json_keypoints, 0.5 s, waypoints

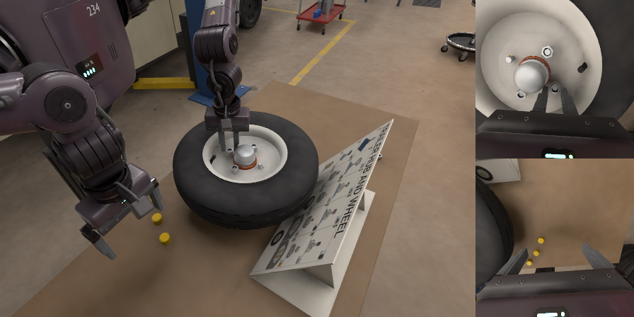R 338 -260 221, -1 1 -100, -25 -97 -1, 110. L 406 69 158, -1 0 -100, -97 -26 0, 25. Base. Camera 624 -442 664, -25 66 -71, 95 32 -4
{"right": {"points": [339.9, -261.2, 341.2, 354.4, -197.1, 221.5, 322.0, -323.1, 220.9]}, "left": {"points": [407.1, 68.3, 278.0, 384.7, 62.9, 158.1, 428.3, 74.8, 157.9]}, "base": [0.0, 0.0, 0.000]}

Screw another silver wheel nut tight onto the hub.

{"right": {"points": [340.1, -261.5, 341.0, 354.5, -197.6, 221.3, 322.1, -323.5, 220.7]}, "left": {"points": [404.0, 66.4, 277.8, 386.3, 52.6, 157.8, 421.6, 80.6, 157.8]}}
